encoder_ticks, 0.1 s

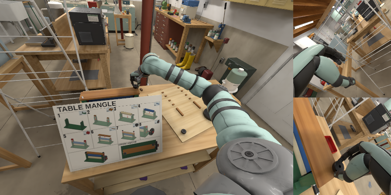R joints 56 61 -36 92 82 -79 49, 605 -284 187, 0 0 -100, 98 19 0, 11, tips 8 23 104, 15 55 105, 6 37 53. L joints 115 116 -101 124 -126 46 -143, 496 398 361, 39 0 -92, -92 0 -39, 46, tips 12 -10 105, 17 -69 106, 3 -69 105. Torso joints 231. Base. Head -31 37. Camera 140 -44 600, 59 -42 -69, -52 -85 7
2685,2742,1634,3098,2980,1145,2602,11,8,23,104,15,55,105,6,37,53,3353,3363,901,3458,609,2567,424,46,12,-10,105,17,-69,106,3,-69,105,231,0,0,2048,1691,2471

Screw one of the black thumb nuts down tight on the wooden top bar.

2702,2737,1607,3124,2921,1076,2805,0,17,52,92,17,28,93,6,37,53,3353,3363,901,3459,608,2568,425,46,12,-10,105,17,-69,106,3,-69,105,231,0,0,2048,1692,2471
